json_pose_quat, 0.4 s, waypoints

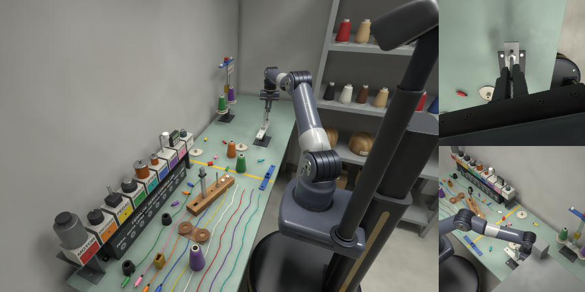R 389 -534 181, 0 0 -100, -97 -25 0, 7. Base. Camera 125 785 830, 34 -75 -57, -92 -40 -2
{"arm": {"position": [0.389, -0.534, 0.181], "rotation": [0.002, 0.792, -0.611, -0.001], "gripper": 0.007}, "base": [0.000, 0.000, 0.000]}

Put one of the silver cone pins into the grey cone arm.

{"arm": {"position": [0.388, -0.542, 0.176], "gripper": 0.000}}
